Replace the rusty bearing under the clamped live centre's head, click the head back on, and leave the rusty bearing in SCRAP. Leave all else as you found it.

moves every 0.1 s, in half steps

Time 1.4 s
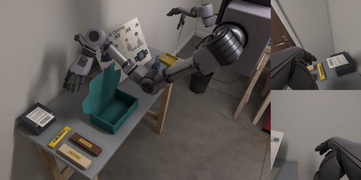C544 R571672595448585508451463579096t515488623i526605624m505606625r484606622l460602603e689628573 L439672441473596510536500593096t515512623i526395624m505394625r484394622l460398603e527668436

hold
B499504500
B496513500
B491525501
B487537501
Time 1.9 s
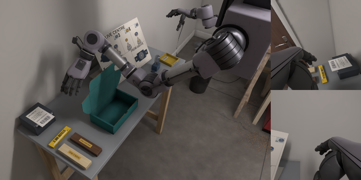C544 R569672587448585508451463579096t515488623i526605624m505606625r484606622l460602603e688628568 L437672433473596510535500594096t515512623i526395624m505394625r484394622l460398603e526668431

B484548501
B482554501
B481557501
B481558501
B482557501
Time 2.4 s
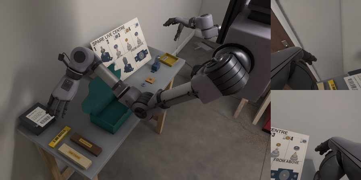C544 R561672555448585507451463579096t515488623i526605624m505606625r484606622l460602603e680628538 L430672401473596510535500594096t515512623i526395624m505394625r484394622l460398603e519668400

B484550502
B486542501
B489532501
B493521500
hold
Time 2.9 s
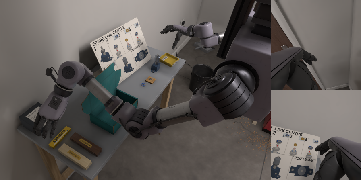C544 R556672536448585507451463579096t515488623i526605624m505606625r484606622l460602603e675628516 L425672381473596510535500594096t515512623i526395624m505394625r484394622l460398603e514668378

hold
hold
hold
hold
hold
hold
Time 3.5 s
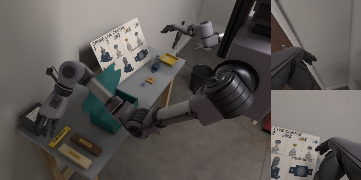C544 R556672537448585507451463579096t515488623i526605624m505606625r484606622l460602603e675628517 L425672382473596510535500594096t515512623i526395624m505394625r484394622l460398603e514668378

R505508505494504500500
R512528517481514503500
R522554528463524507500e512548468
R528572530452530513500
R526584521444534517500
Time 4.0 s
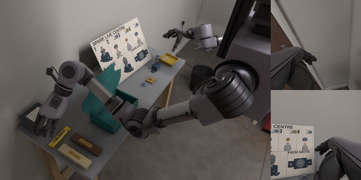C544 R560682541443582494466483592096t515488623i526605624m505606625r484606622l460602603e677638510 L425672382473596510535500594096t515512623i526395624m505394625r484394622l460398603e514668378

R520580509447530516500
R511560499458522512500
R506532500475514508500
R502512500
hold
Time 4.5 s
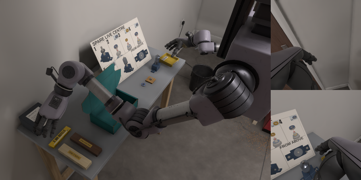C544 R563696542433571480484512598096t515488623i526605624m505606625r484606622l460602603e677651500 L425672382473596510535500594096t515512623i526395624m505394625r484394622l460398603e514668378

hold
hold
Rm500497500
Rm500480498r501487501l501497502
Rm500453483r503461494l505476506
Ri500499500m500444459r505439468l511445493
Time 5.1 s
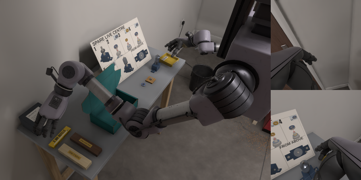C544 R563696542433572480484512598091t515488623i526605624m505583622r485590622l462595606e677651500 L425672382473596510535500594096t515512623i526395624m505394625r484394622l460398603e514668378

Rm500460454r504449451l512440464
Rm500484467r501475453l507463452
Rl502489466
Rm500500496
Rt500501500i500498501r500500497l500501496
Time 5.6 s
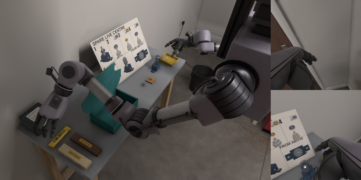C544 R563696542433572480484511598071t515488623i526604624m505544575r489540567l473536562e677651500 L425672382473596510535500594096t515512623i526395624m505394625r484394622l460398603e514668378

R493508504t500504501i499492501l500501497
R481520510t500507501i499488501
R466534512t500509501i499488500
R456546518t500510501i499490500
R452550517t500511500i499490500
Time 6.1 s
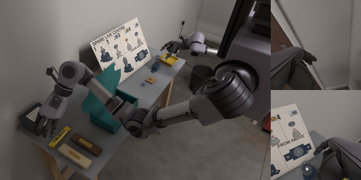C544 R557703545433572480483512598054t515498624i524590626m505544575r489540566l473537560e666668491 L425672382472596510535500594096t515512623i526395624m505394625r484394622l460398603e514668378

R453550513t500511500i499489500
R463538507t500511500i499489500
R475528500t500510500i500495500
R488514499t500505500i500499500
R496506499t500510499i499489498m500500498r500500499l500500499
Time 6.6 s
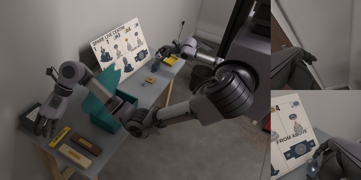C544 R548712546433572480483512598032t515513625i523578626m505544575r489540566l473537560e651680483 L425672382473596510535500594096t515512623i526395624m505394625r484394622l460398603e514668378

Rt500498500i500498500m500500499r500501500l500501500
Rt499500500r500501500
Rt500501500m500500501r500500501l500500501
Rt500503500
hold
R500500502
hold
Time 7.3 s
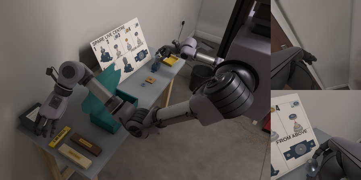C544 R548712546433572480484512598027t515517624i523575626m505544574r489540567l473538560e650680483 L425672382473596510535500594096t515512623i526395624m505394625r484394622l460398603e514668378

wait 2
Rt500502500i500497500
Rt500506500i500494500
Rt500509500i499491500
Rt500511500i499490500
Rt500511500i500494500
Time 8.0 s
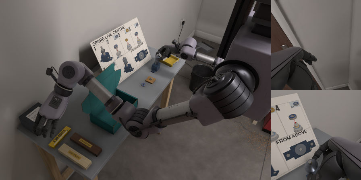C544 R548712547433572480484511598018t515524625i522569626m505544574r489540567l473538560e650680483 L425672382473596510535500594096t515512623i526395624m505394625r484394622l460398603e514668378

Rt501508498i499489497m500500499r500500499l500500499
R500500500t503523492i498476490m500500497r500500497l500500497
Rt504535485i497463482
R500498500t505537484i497463481m500500497r500500497l500500497
R500494498t506538484i497462481m500500497r500500497l500500498
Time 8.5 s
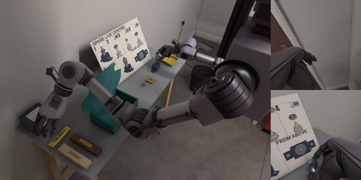C544 R547712547433572480484512598014t513526624i522567626m505544571r489540564l473538557e650680483 L425672382473596510535500594096t515512623i526395624m505394625r484394622l460398603e514668378

R500488500m500500497r500500497l500500498
R500486500m500500497r500500497l500500498
R498488500m500500497r500500497l500500498
Rt511536484i497463481m500500497l500501498
Rt510529490i497470487m500500497r500501497l500501498
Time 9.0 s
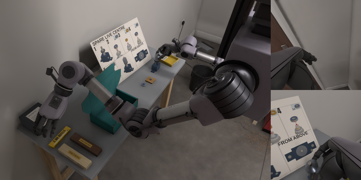C544 R547709546433572480484512598013t510527624i522567626m505544566r489540559l473538554e651679484 L425672382473596510535500594096t515512623i526395624m505394625r484394622l460398603e514668378

Rt510521494i498477492m500500497l500501498
Rt509517496i498481494m500500497r500501498l500501498
R500502500t505512497i499487496m500500499
R500508500t499503499i500496499m500500501r500500501l500500501
R502514500t497501500i500499500m500500502
